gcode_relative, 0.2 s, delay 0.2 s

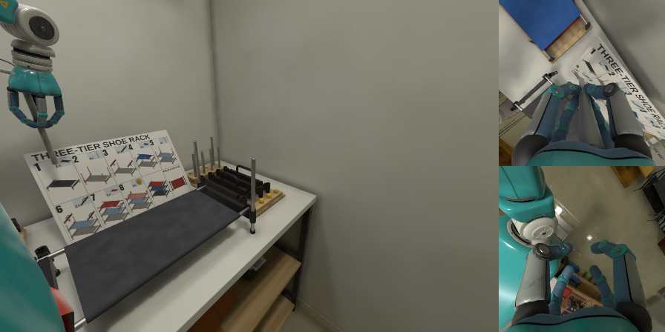R -85 -306 709, -1 -19 -98, -100 0 1, 40, tips 0 -27 123, 27 0 123, 0 27 123, -27 0 123. L 129 763 353, -21 16 -96, -10 98 18, 6, tips 0 12 122, 9 0 121, 0 -7 120, -9 0 121. Base. Head 43 23. Camera 140 63 437, 68 63 -39, 68 -73 0

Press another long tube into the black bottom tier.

T1 G91 G1 X0.0 Y0.0 Z0.0 A0.0 B0.0 C0.0 S40.3
T2 G91 G1 X0.0 Y0.0 Z0.0 A0.0 B0.0 C0.0 S0.0
M100 (base) -4.1 0.0 0.0
